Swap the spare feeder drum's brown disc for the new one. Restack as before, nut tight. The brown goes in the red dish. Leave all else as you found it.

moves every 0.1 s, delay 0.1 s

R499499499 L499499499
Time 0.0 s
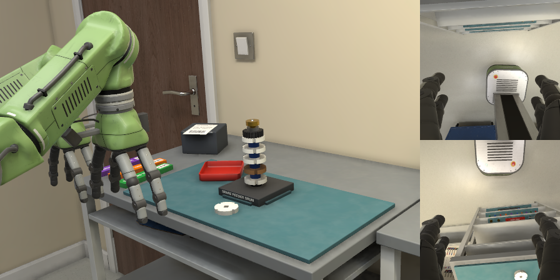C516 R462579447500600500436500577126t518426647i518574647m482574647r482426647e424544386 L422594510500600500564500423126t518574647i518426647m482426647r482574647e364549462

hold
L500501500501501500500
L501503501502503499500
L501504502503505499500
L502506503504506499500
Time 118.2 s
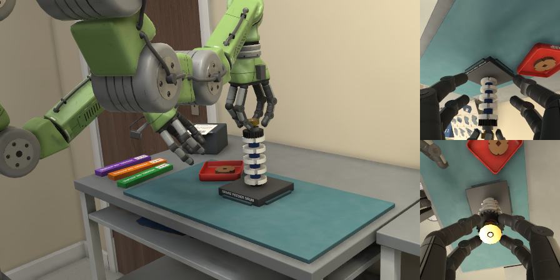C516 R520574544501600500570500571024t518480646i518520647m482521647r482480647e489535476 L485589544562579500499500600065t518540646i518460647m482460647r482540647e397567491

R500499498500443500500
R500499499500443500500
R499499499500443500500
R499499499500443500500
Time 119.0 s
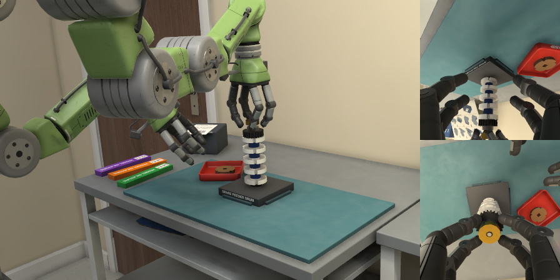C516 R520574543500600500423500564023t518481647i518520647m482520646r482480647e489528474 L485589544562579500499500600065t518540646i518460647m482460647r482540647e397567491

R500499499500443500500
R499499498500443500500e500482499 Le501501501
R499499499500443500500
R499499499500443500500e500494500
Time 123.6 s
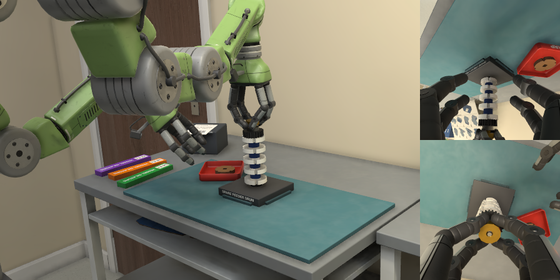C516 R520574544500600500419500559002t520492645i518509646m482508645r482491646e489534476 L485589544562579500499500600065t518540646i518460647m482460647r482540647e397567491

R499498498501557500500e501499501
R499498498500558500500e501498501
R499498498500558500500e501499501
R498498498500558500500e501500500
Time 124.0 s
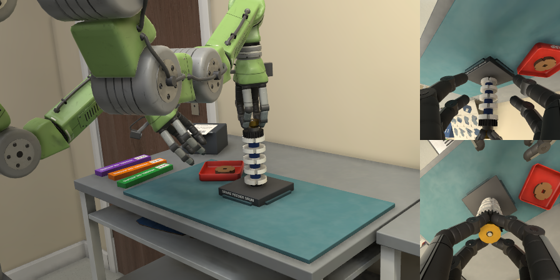C516 R520574544500600500489500599002t520492645i518510646m482508645r482491646e489535476 L485589544562579500499500600065t518540646i518460647m482460647r482540647e397567491

R498498498501558500500e501500501
R498498498501558500500
R498498498501558500500
R498498499500558500500e502504503
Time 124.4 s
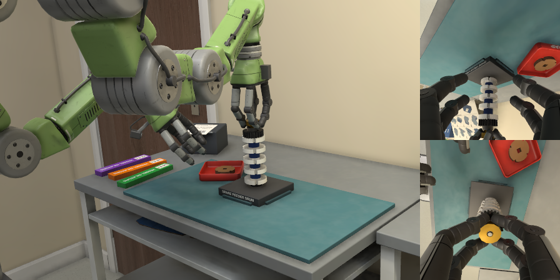C516 R520574543501600500567500575002t520492645i518510646m482508645r482491645e489535476 L485589544562579500499500600065t518540646i518460647m482460647r482540647e397567491

R498498499500545500500
R498498499500523500500
hold
hold
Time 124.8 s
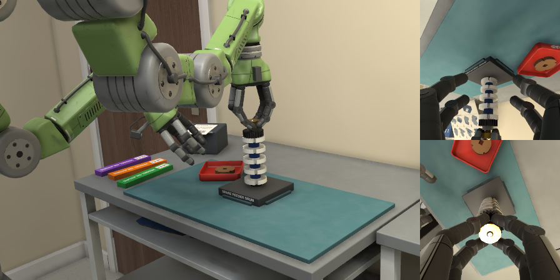C516 R520574543500600500595500531002t520492645i518510646m482508645r482491645e490537477 L485589543562579500499500600065t518540646i518460647m482460647r482540647e397567491

Ri500486494m500488494r500514494
Rt499503498i500492496m500493496r500508496
R498498499500498500500t499495500i500502499m500503499r500498499
Rt499489501i500508501m500510501r500491501
R499498499500496500500t499489502i500509501m500511502r500489502
R499499499500492500500t499491501i500508501m500510502r500490501
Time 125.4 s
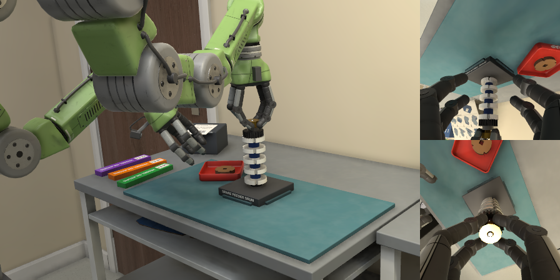C516 R520574543500600500594500533014t519485646i518515646m482515646r482486646e490537477 L485589543562579500499500600065t518540646i518460647m482460647r482540647e397567491

R500500499500474500500t500497500i500504500m500505501r500496500
R500500498500455500500i500501500m500501500
R500499498500445500500t500501500m500499500r500501500
R500499498500443501500
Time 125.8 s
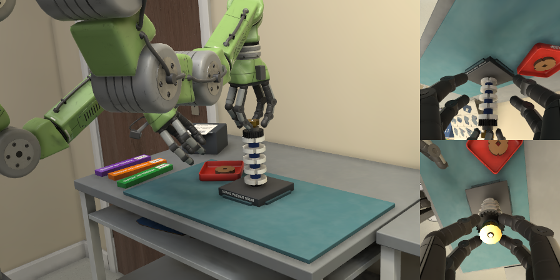C516 R520574544501600500577500563025t519480646i518520646m482521647r482480646e490536476 L485589544562579500499500600065t518540646i518460647m482460647r482540647e397567491

R500499498500443501500
R500499498500443500500m500499500
R499500499500443500500e499488497 Le501501501
R499499499500443500500
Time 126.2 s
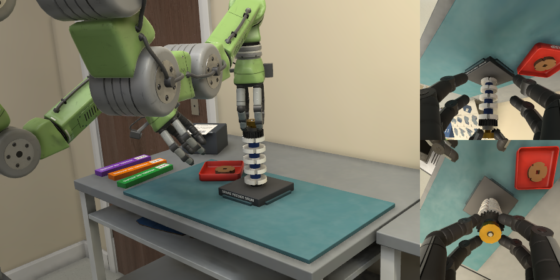C516 R520574543500600500506500600024t519480646i518520647m482520647r482480646e489532475 L485589544562579500499500600065t518540646i518460647m482460647r482540647e397567491

R500499499500443500500
R500500498500443500500
R500499499500443500500
R500499499500443500500
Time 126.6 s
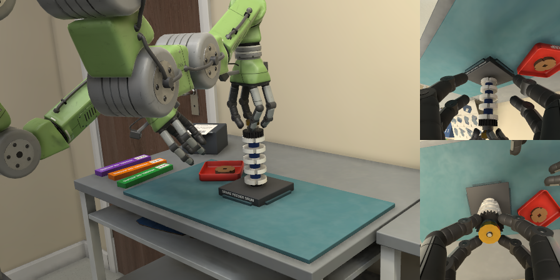C516 R520574543500600500430500572024t519480646i518520647m482519647r482480646e489528474 L485589544562579500499500600065t518540646i518460647m482460647r482540647e397567491

R499499499500443500500e500487498 Le501501501
R499499498500443500500
R499499498501443500500
R500499499500443500500e501498500
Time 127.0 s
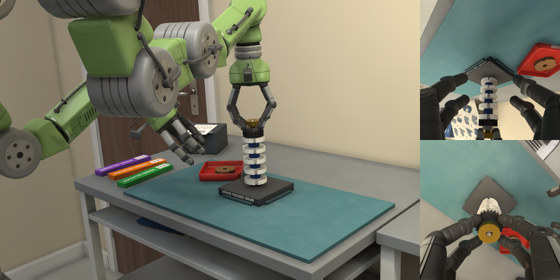C516 R520574543500600500400500497024t519480646i518520647m482519647r482480646e489523474 L485588544562579500499500600065t518540646i518460647m482460647r482540647e397568491

R500499499500443500500
R500499499500443500500e501501501 Le498495498
R500499498500443500500
R499499498500444500500e500501500
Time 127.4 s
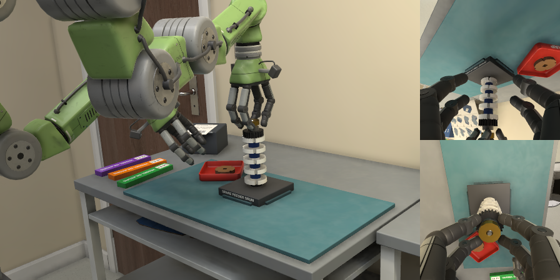C516 R520574544500600500434500425024t519480646i518520647m482519647r482480646e489522474 L485589544562579500499500600065t518540646i518460647m482460647r482540647e397568491

R499499498500443500500e500503501 Le500498499
R499499499500443500500
R500499499500443500500e501499500
R500500499500443500500
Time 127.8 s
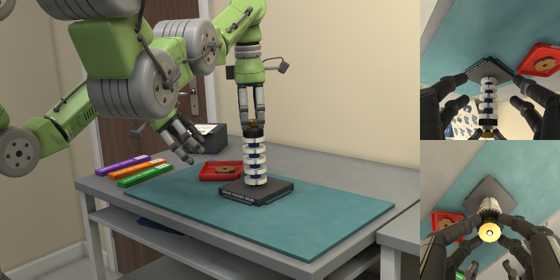C516 R520574543500600499510499401024t519480646i518520647m482519647r482480646e488522474 L485588544562579500499500600065t518540646i518460647m482460647r482540647e397567491

R500499499500443500500e501502500 Le501500501
R500498499500443500500e501503500
R499500498500443501500
R500500498500447501500
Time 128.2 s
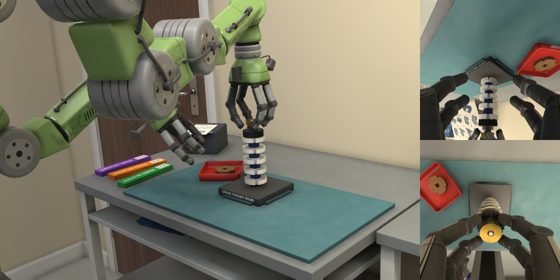C516 R520574544500600500586499449024t519480646i518520647m482519647r482480646e488522474 L485589544562579500499500600065t518540646i518460647m482460647r482540647e397567491

R500499498501466500500e501498500 Le501499501
R500499498500487500500
R499499498500498500500
hold
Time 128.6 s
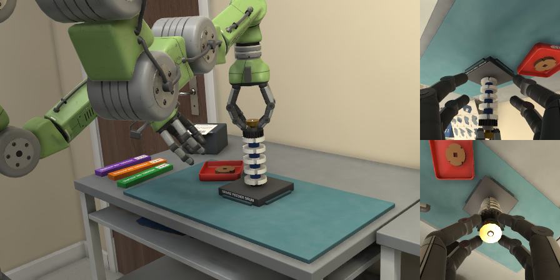C516 R520574543500600500599500487024t519480646i518520647m482519647r482480646e488521473 L485589544562579500499500600065t518540646i518460647m482460647r482540647e397567491

R499500499
Rt500502500i500497500m500497500r500502500
R500499499t500505500i500495500m500495500r500505500
Ri500495500m500495500
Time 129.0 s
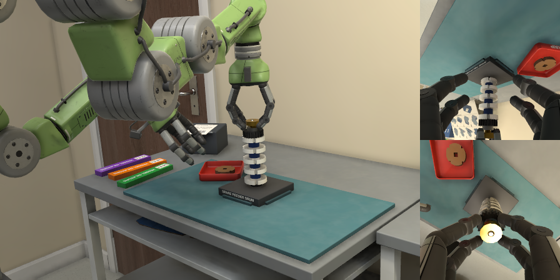C516 R519574543500600500599500487021t519481646i518519647m482518647r482481646e488521473 L485589544562579500499500600065t518540646i518460647m482460647r482540647e397567491

Rt500505500i500495500m500495500r500505500
Rt500505500i500495500m500494500r500505500
Rt500504500i500495500m500499500r500505500
Rt500499500i500500499r500505500
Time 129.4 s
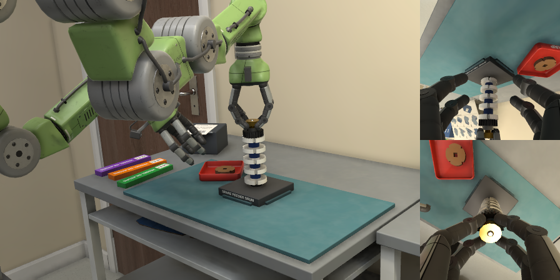C516 R520574543500600500599500487011t519487647i518514647m482513647r482487647e488521473 L485589544562579500499500600065t518540646i518460647m482460647r482540647e397567491

Rt500502499i500496498m500495498r500502499
Rt500507497i500490496m500488495r500508496
Rt500511496i500484494m500482493r500513494
R499499499500503500500t500508497i500487495m500487495r500510496
R499499499500523500500
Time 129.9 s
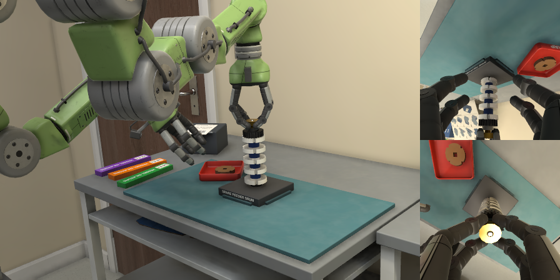C516 R520574543500600500599500486004t519491646i518511646m482509646r482490646e488521473 L485589544562579500499500600065t518540646i518460647m482460647r482540647e397567491

R499499499500544500500r500510495
R499499499500555500500t499507497i500487495m500487495r500512495
R499499499500558500500t499508496i500486494m500486494r500513494
R499499499500558500500t499509496i500485493m500485493r500514494
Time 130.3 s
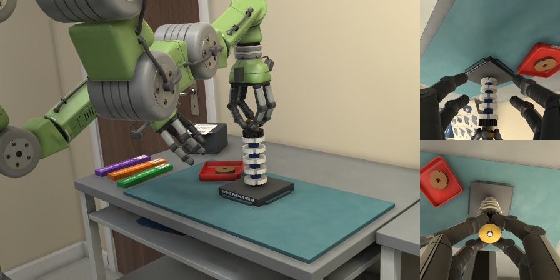C516 R520574543500600500573500431003t519491645i518510646m482509646r482491645e489524474 L485589544562579500499500600065t518540646i518460647m482460647r482540647e397567491

R499499499500558499500
R499499499500557499500
R499499499500557500500
R499499499500557500500
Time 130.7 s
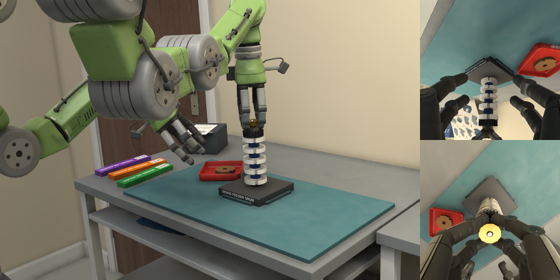C516 R520574543500600500498500400003t519491645i518510646m482508646r482491645e489529475 L485589544562579500499500600065t518540646i518460647m482460647r482540647e397567491

R499499499500558500500
R499499499500558500500
R499499499500558500500
R499499498500557500500e501504502
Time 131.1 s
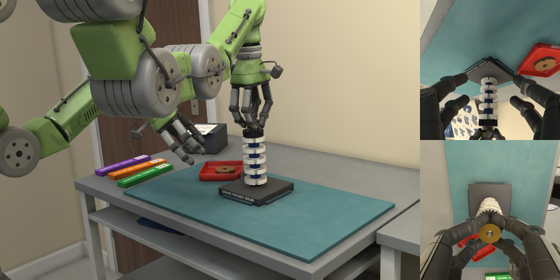C516 R520574543500600500424500435003t519491645i518510646m482508645r482491646e489533476 L485589544562579500499500600065t518540646i518460647m482460647r482540647e397567491

R499499498500557500500
R499499498500557500500e501500502
R499499498500558500500e500499502
R499499498500558500500e500498502
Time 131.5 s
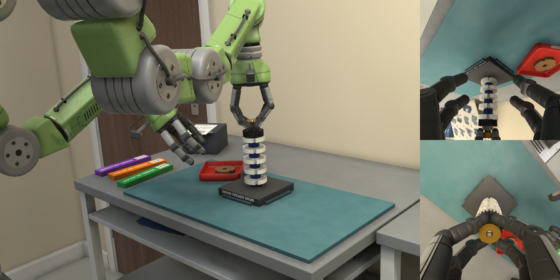C516 R520574544500600500401500511002t519491645i518509645m482508645r482491646e490535476 L485588544562579500499500600065t518540646i518460647m482460647r482540647e397566491

R499499498500558500500e501499502
R499499498500558500500e501499502
R499499498500558500500e501500502
R499499498500558500500e501500502
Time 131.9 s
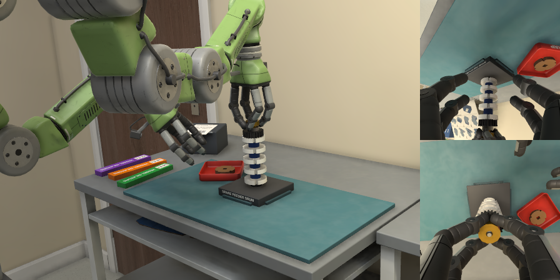C516 R520574544500600500442500581002t519491645i518509645m482508645r482491646e489535476 L485589544562579500499500600065t518540646i518460647m482460647r482540647e396566491

R499499498500558500500e501500501
R499499498500558500500e501500501
R498499498501558500500e501500501
R498499498501559500500e500499501
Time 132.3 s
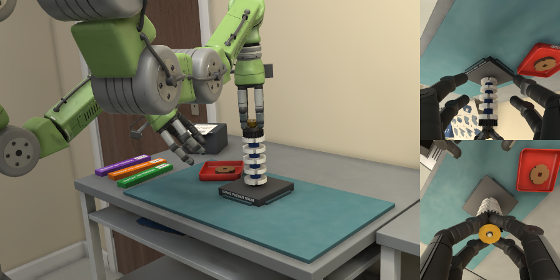C516 R520575544500600500520500598000t520492645i518507645m482509646r482493645e490535476 L485589544562579500499500600065t518540646i518460647m482460647r482540647e397566491

R498498498501559501500
R498498498500559500500
R498497498500556500500
R498496498501538500500
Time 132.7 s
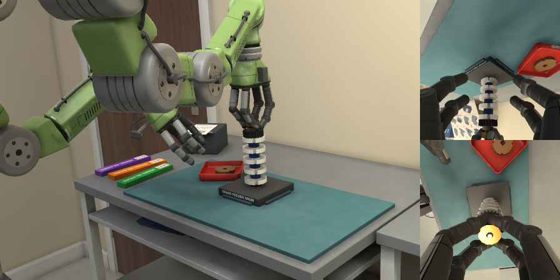C516 R520575543501600499585500553000t520492645i518502642m482508645r482499643e490536476 L485589544562579500499500600065t518540646i518460647m482460647r482540647e396566491

R499496499501517500500t499509496m500484493r500505497
Ri500495498r500504498
hold
Rt499509496
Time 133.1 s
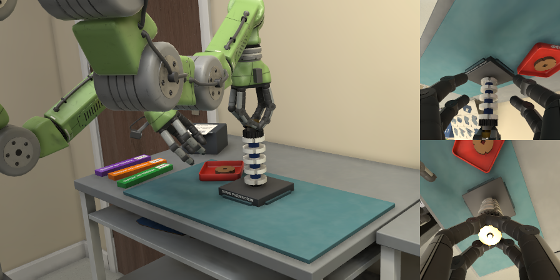C516 R520575543500600500594500535000t519492645i518500642m482509646r482501642e490538477 L485589544562579500499500600065t518540646i518460647m482460647r482540647e396566491

Rt499504498i500501500m500490495r500498500
Rt499496500i500512503m500502499r500487503
R498496498500503500500t499490501i500519504m500510500r500480504
R498496498500502500500t499490501i500521505m500511501r500478505
R499495499500501500500t500492501i500524506m500510501r500474506
R499495499500497500500i500528507m500505501r500469507e501493501 Le501501501
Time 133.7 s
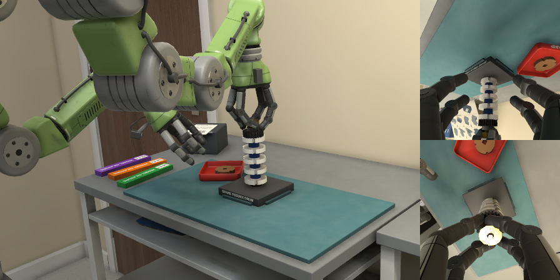C516 R520575543500600500593500537002t518483646i518501641m482516646r482501640e490538476 L485589544562579500499500600065t518540646i518460647m482460647r482540647e396566491

R499495499500479500500i500532508m500504501r500465508
R499495499500459500500t500501500i500534507m500503501r500462508
R498496499500449500500t500501500i500532505m500501500r500464506
R499500498500445499500i500499500m500499500r500499500
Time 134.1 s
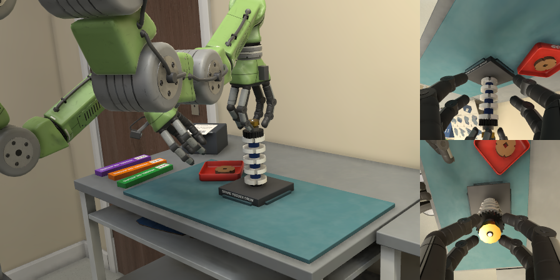C516 R520574543500600500569500572034t519480647i518530648m482521647r482469648e490535476 L485588543562579500499500600065t518540646i518460647m482460647r482540647e396566491

R500500498500444500500i500488499r500513499
R500500499500444500500i500486499r500516499
R500499499500444500500i500492499r500510499
R500499498500443500500i500496499r500505499
